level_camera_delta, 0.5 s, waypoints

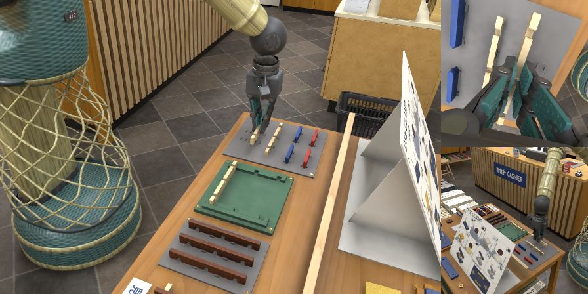R 116 515 831, 1 100 0, -92 1 38, 7. Camera 575, 1 58 81, 100 -2 0

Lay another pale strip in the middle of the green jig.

R468501338500500500493
